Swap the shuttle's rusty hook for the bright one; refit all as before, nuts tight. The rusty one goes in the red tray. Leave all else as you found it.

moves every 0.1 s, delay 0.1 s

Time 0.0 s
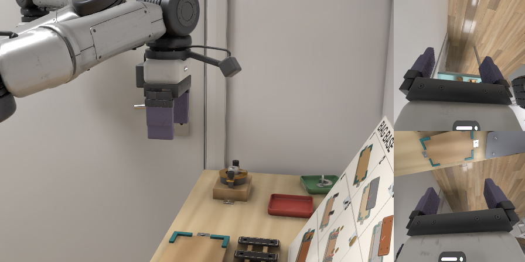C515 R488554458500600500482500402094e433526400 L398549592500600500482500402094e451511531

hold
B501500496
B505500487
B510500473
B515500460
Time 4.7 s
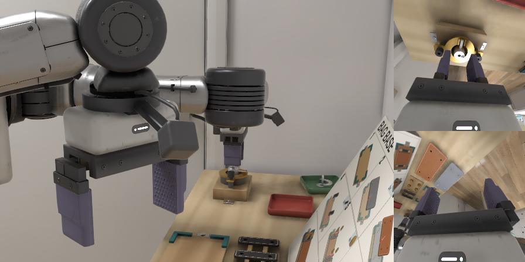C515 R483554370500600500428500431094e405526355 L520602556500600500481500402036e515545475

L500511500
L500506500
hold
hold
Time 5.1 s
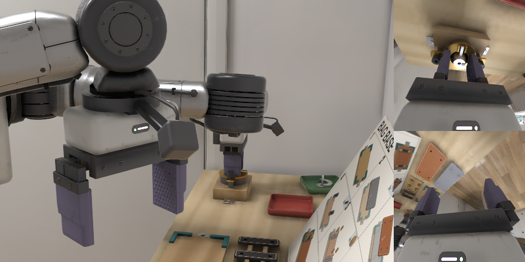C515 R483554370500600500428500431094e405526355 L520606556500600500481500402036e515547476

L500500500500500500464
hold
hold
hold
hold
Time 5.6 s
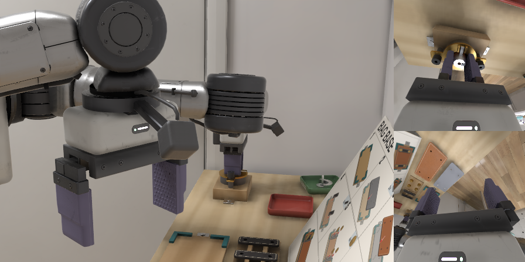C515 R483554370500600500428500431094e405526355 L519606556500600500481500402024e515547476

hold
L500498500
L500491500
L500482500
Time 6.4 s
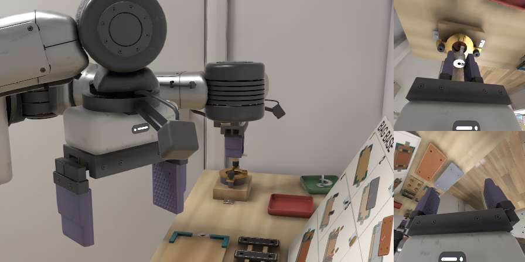C515 R483554370500600500428500431094e405526355 L521593557500600500481500402024e515541475

L526510505
L533524506
L537533506
L536535505
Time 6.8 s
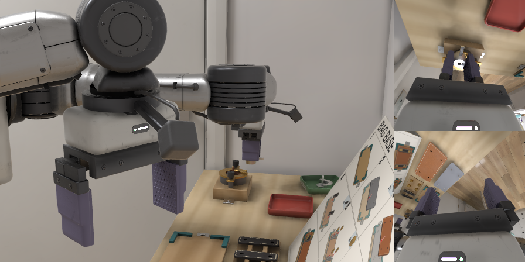C515 R483554370500600500428500431094e405526355 L534601559499600500481500402024e516545480

L527535504
L515532503
L506524501
L502514500
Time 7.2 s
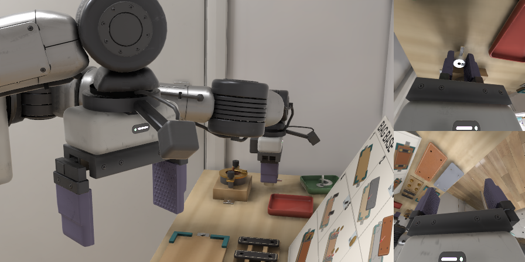C515 R483554370500600500428500431094e405526355 L542614560500600500481500402024e517552484

hold
L500502500
hold
L500500500
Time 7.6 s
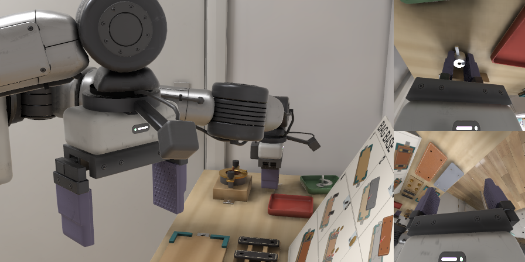C515 R483554370500600500428500431094e405526355 L542616560500600500481500402023e517553484

hold
L500500500500500500510
L500500500500500500508
hold
hold
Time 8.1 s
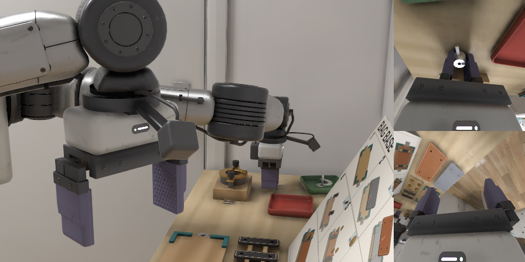C515 R483554370500600500428500431094e405526355 L542616560500600500481500402027e517553484

L500498500
L500491500
L499482500
L495473502500502500500
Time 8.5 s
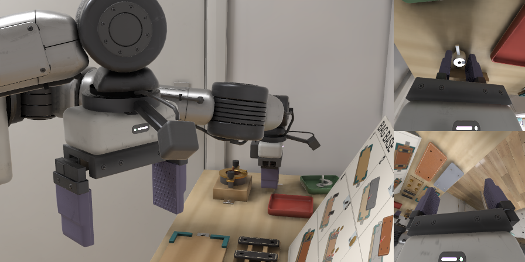C515 R483554370500600500428500431094e405526355 L542613560500600500481500402031e517551484

L489468504500504500500
L477472508500508500500
L466479511499512500500
L462486513500513501500
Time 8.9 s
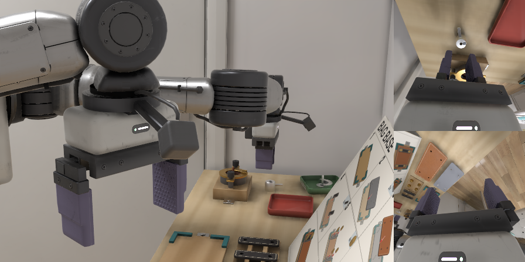C515 R483554370500600500428500431094e405526355 L535601562500600500473500404031e517544483

L466491512500512501500
L476503508500509500500
L486513504500505500500
L494516502
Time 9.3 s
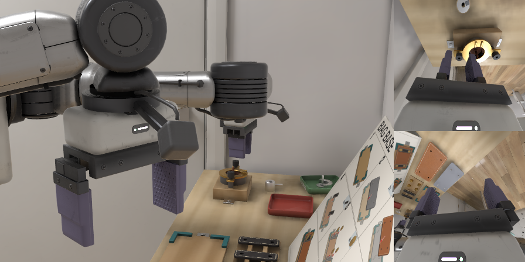C515 R483554370500600500428500431094e405526355 L522600566500600500458500409031e517544486

L498513501
L500507500
hold
hold
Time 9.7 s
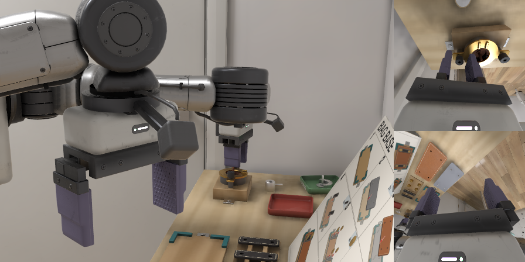C515 R483554370500600500428500431094e405526355 L521604567500600500458500409031e517546486

hold
L500500500500500500469
hold
hold
hold
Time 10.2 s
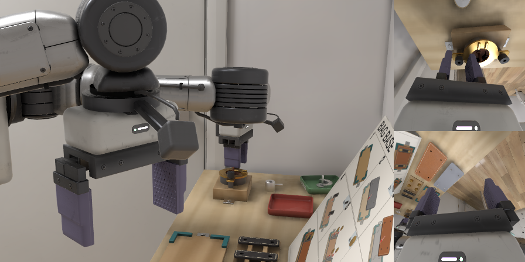C515 R483554370500600500428500431094e405526355 L521604567500600500458500409027e517546486

hold
hold
L500500500
hold
L500500500500498500500
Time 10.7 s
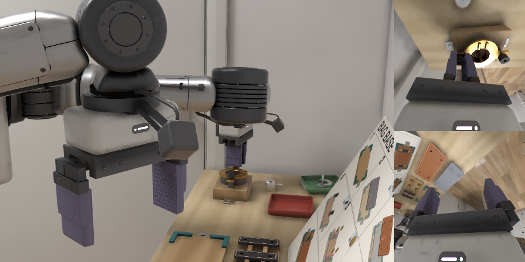C515 R483554370500600500428500431094e405526355 L521604567500600500458500409015e517546486

L500500500500485500500
L500500500500472500500
L500500500500465500500
L500500500500464500500
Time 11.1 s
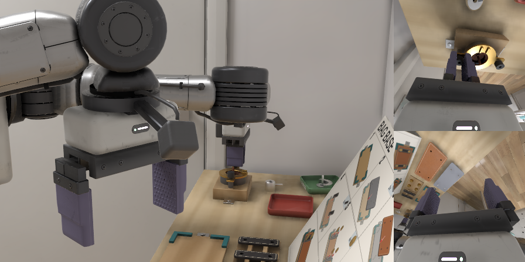C515 R483554370500600500428500431094e405526355 L521604567500600500490500400015e517545486

L500500500500464500500e501501500
L500500500500466500500
L500500500500478500500
hold
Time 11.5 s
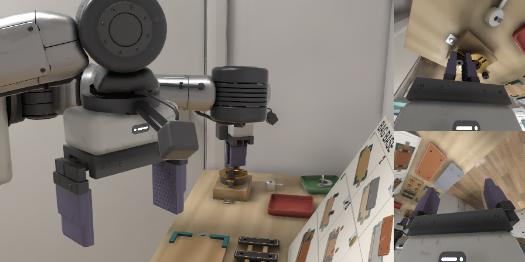C515 R483554370500600500428500431094e405526355 L521604567500600500534500406015e517545486

hold
L500500500500500500500
L500500500500500500510
L500500500500500500504
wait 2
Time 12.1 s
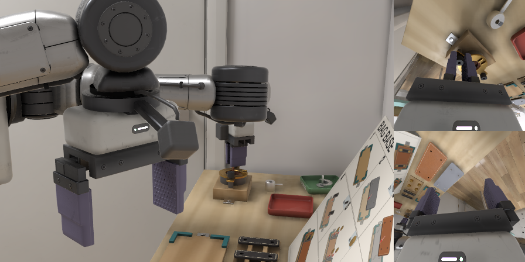C515 R483554370500600500428500431094e405526355 L521604567500600500535500406015e517545486

hold
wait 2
L499500501
L500500503
L506500505
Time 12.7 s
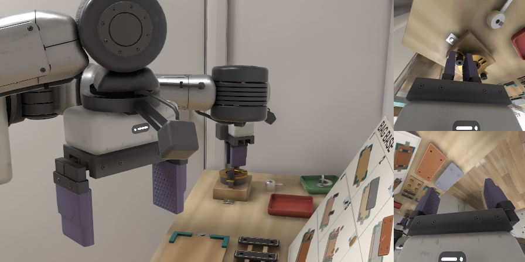C515 R483554370500600500428500431094e405526355 L521604567500600500535500406019e517545487

L513500506
L512500502
L505500496
L495500493
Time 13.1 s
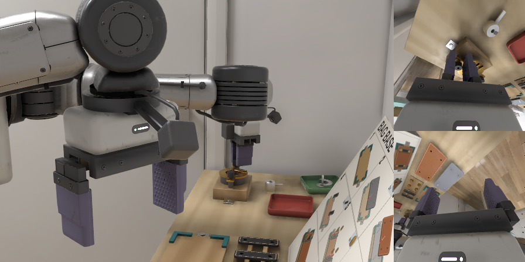C515 R483554370500600500428500431094e405526355 L525604568500600500535500406019e517545487

L487500492
L483500491
L483500492
L488501497
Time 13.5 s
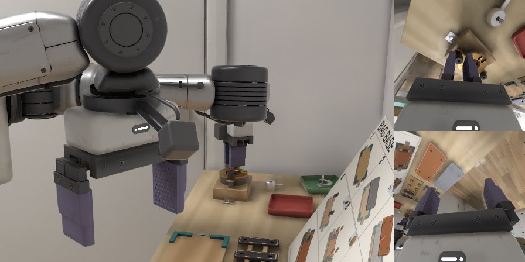C515 R483554370500600500428500431094e405526355 L519604565500600500535500406019e517544484

L495501503
L505500506
L513499507
L517499508
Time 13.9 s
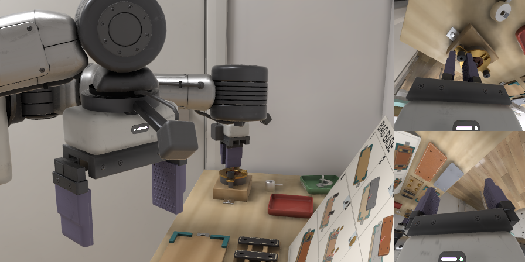C515 R483554370500600500428500431094e405526355 L520604567500600500535500406019e517545486

L517500507
L512500502
L505500496
L495500493
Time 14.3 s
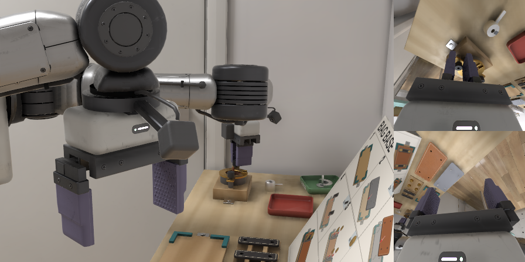C515 R483554370500600500428500431094e405526355 L525604568500600500535500406019e517545487

L487500492
L483500491
L483501492
L488501497
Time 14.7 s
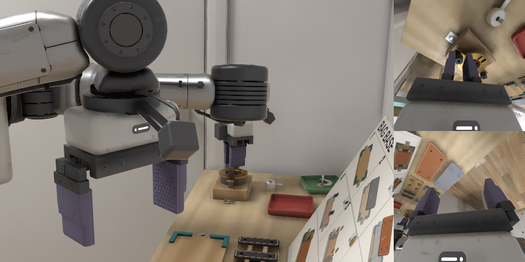C515 R483554370500600500428500431094e405526355 L519604565500600500535500406019e517544485

L495501503
L504500506
L513499507
L518499508
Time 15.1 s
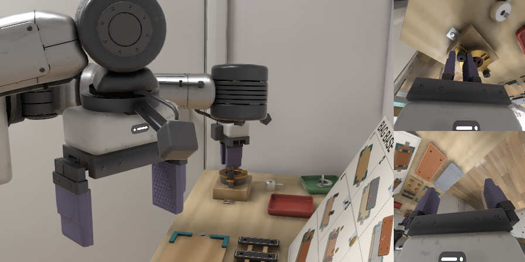C515 R483554370500600500428500431094e405526355 L520604567500600500535500406019e517544486

L517500507
L512500502
L505500496e500503495
L495500493e499503491
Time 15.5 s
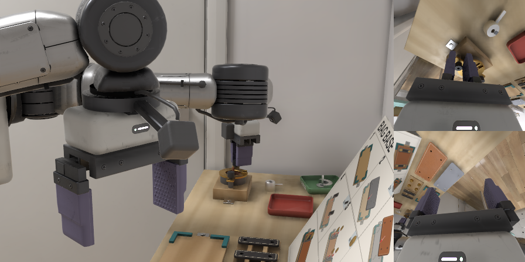C515 R483554370500600500428500431094e405526355 L525604568500600500535500406019e517545487

L486500492
L483500491
L483501492
L488501497
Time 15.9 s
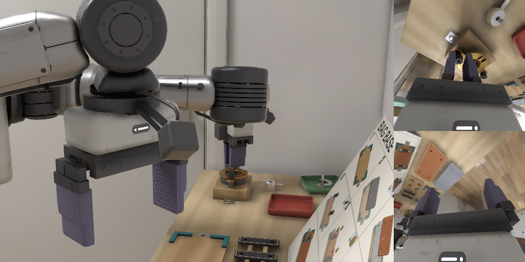C515 R483554370500600500428500431094e405526355 L519604565500600500535500406019e517545484

L495501503
L505500506
L513500507
L517499508
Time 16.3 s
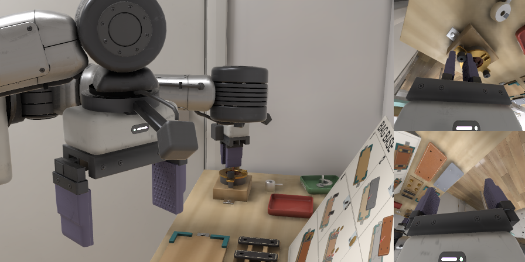C515 R483554370500600500428500431094e405526355 L520605567500600500535500406019e517545486

L517499507
L512500502
L505500496
L495500492
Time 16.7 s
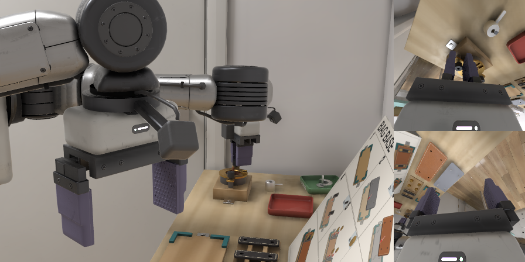C515 R483554370500600500428500431094e405526355 L525604568500600500535500406019e517545487

L488500493
L490500496
L495501499
L498500500
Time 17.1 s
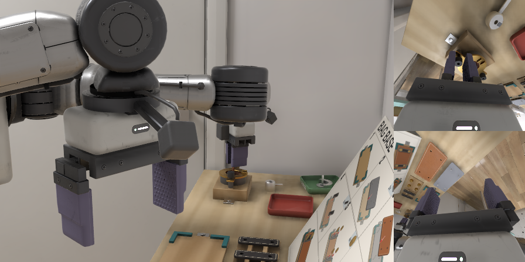C515 R483554370500600500428500431094e405526355 L522604566500600500535500406019e517545486

L499500500
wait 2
L500500501500500500482
hold
L500500500
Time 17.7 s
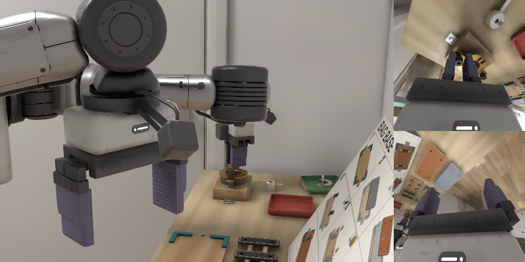C515 R483554370500600500428500431094e405526355 L521604567500600500535500406019e517545486

hold
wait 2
L500499499
L500496499
L500495499
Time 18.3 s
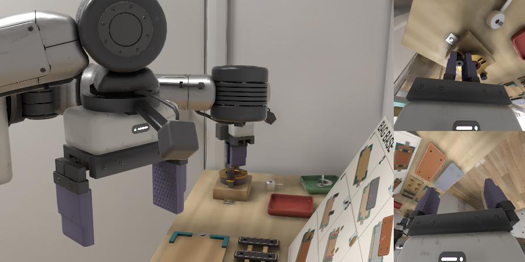C515 R483554370500600500428500431094e405526355 L521604567500600500535500406015e517545486

L500500500
hold
hold
hold
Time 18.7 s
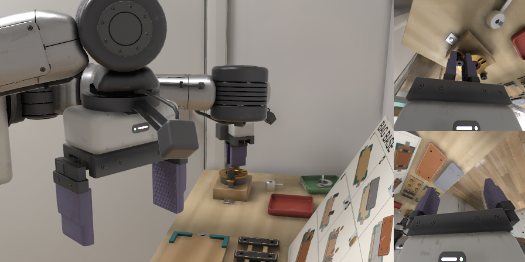C515 R483554370500600500428500431094e405526355 L521604567500600500535500406015e517545486

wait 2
L500500499500500500510
L500500499500500500504
L500500500
L499500502
L500500503
L507500505
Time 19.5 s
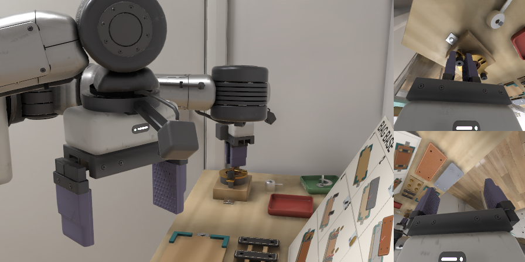C515 R483554370500600500428500431094e405526355 L521604567500600500535500406019e517545487

L513500506
L511500501
L504500495
L494500492
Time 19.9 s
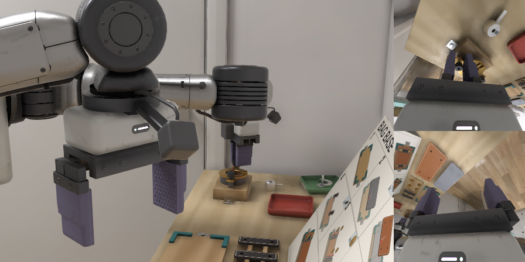C515 R483554370500600500428500431094e405526355 L525604568500600500535500406019e517545487

L486500493
L483500492
L484500493
L489500499
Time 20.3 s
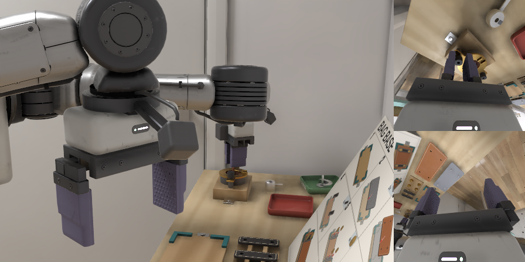C515 R483554370500600500428500431094e405526355 L519604565500600500535500406019e517544484

L497500504
L506500507
L514500508
L517500507
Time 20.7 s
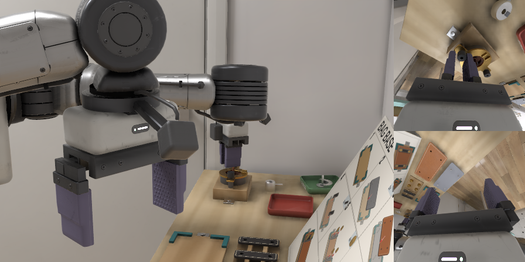C515 R483554370500600500428500431094e405526355 L519604567500600500535500406019e517545487

L516500506
L511500501
L504500495
L494500492
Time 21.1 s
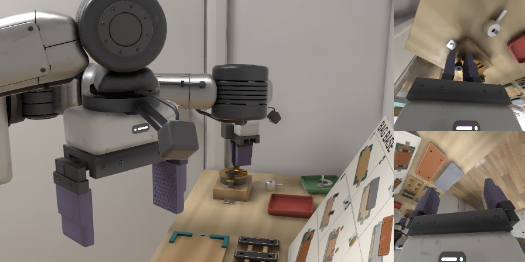C515 R483554370500600500428500431094e405526355 L525604568500600500535500406019e517545487

L487500493
L490500497
L496500500
L499500502
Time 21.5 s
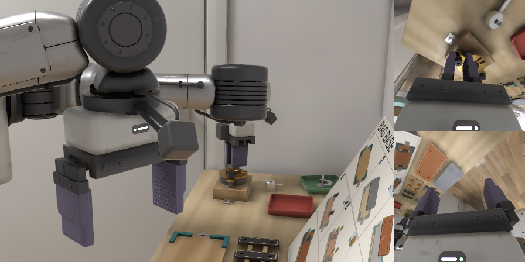C515 R483554370500600500428500431094e405526355 L521604566500600500535500406019e517544486

hold
hold
hold
L500500500500500500481
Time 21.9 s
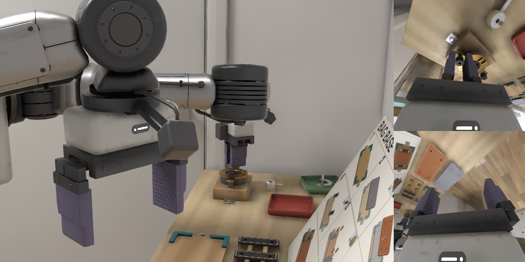C515 R483554370500600500428500431094e405526355 L521604567500600500535500406019e517544486

hold
L500500500
hold
hold
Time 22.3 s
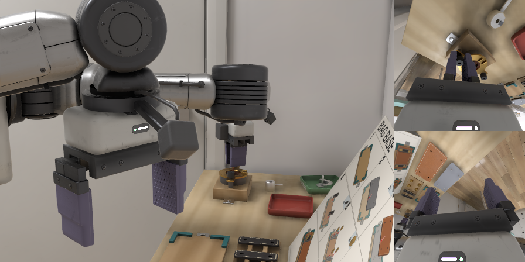C515 R483554370500600500428500431094e405526355 L521604567500600500535500406015e517544486

L500497500
L500496500
L500497500
hold
hold
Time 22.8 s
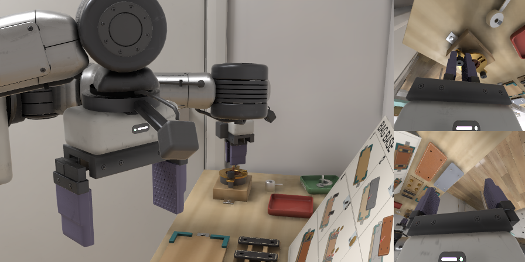C515 R483554370500600500428500431094e405526355 L521603567500600500535500406014e517544486

L500498500
L501491500
L503484500500502500500
L509485503500506500500
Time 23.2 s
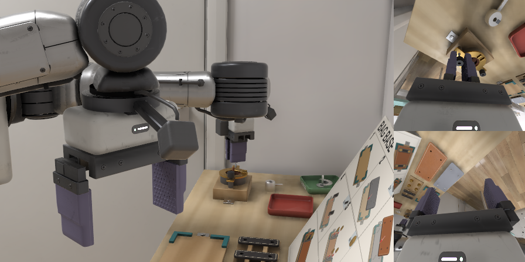C515 R483554370500600500428500431094e405526355 L522600567500600500534500406014e517542486

L516492505500511500500
L521503507500515500500
L524513507500517500500
L525517507500517500500
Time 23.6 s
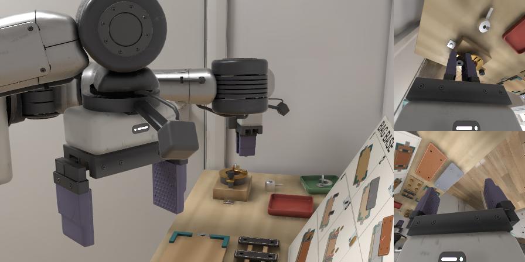C515 R483554370500600500428500431094e405526355 L530600569499600500515500401014e518543489

L526518507500518499500
L526519508500518499500
L524521508500517500500
L519525506501513500500
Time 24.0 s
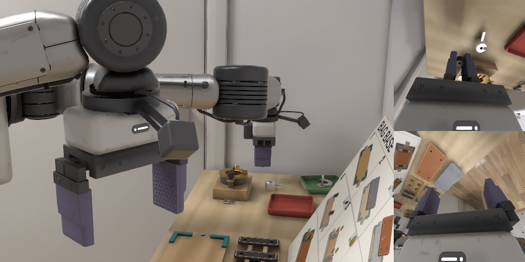C515 R483554370500600500428500431094e405526355 L541608573499600499489499401014e518547496

L512527503501508499500
L505521501500504499500
L501512501
L500505501
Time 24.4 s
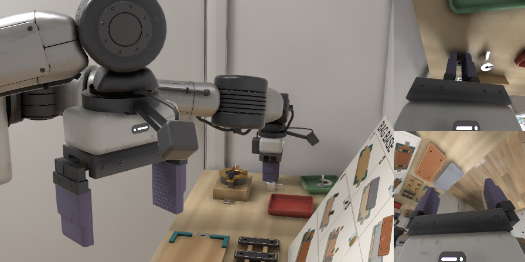C515 R483554370500600500428500431094e405526355 L544617574500600500481500402014e518552498

hold
hold
L500501499500500500512
hold
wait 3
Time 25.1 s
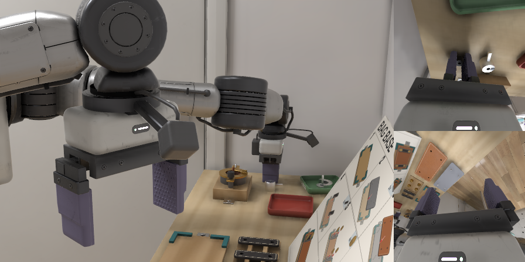C515 R483554370500600500428500431094e405526355 L544617574500600500481500402018e518552498

hold
L500498500
L499489500
L497479497e500494493
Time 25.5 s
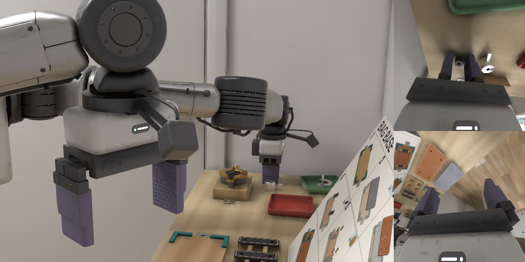C515 R483554370500600500428500431094e405526355 L544617574500600500481500402026e518551498

L490470489500502500500e500488484
L481466481500505500500
L472469471500508500500
L467475466500509501500
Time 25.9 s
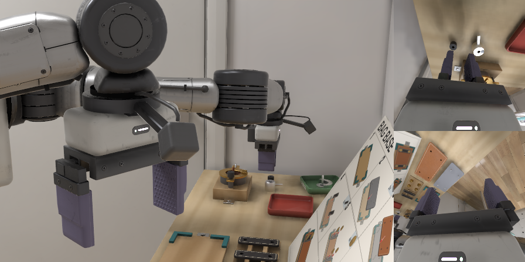C515 R483554370500600500428500431094e405527355 L538604568501600500476500403026e517545487

L465479463500510501500
L465481464500510501500
L468488468500508500500
L473498473499507500500
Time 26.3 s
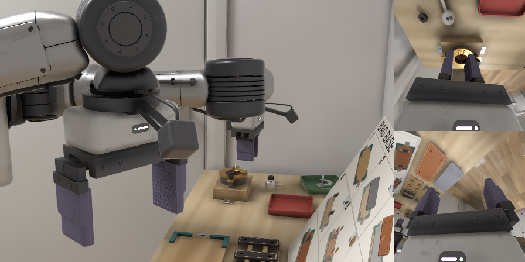C515 R483554370500600500428500431094e405527355 L524595553500600501463501407026e513539470

L482512483499505501500
L491523491
L496523497500501501500
L499517499
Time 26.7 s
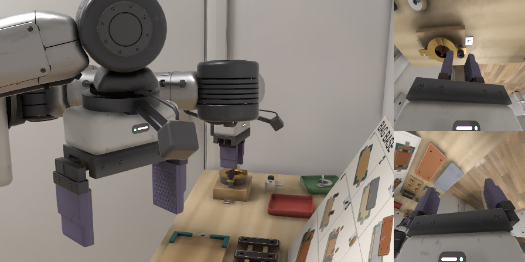C515 R483554370500600500428500431094e405527355 L518601546500600500458500409026e511542466

L500508500
hold
L500500500
hold
L500500500500500500474
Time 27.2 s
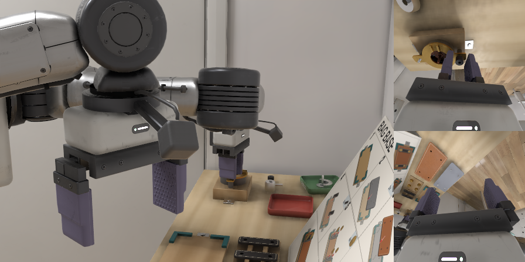C515 R483554370500600500428500431094e405527355 L517604546500600500457500410026e512543466

hold
hold
hold
hold
L500500500
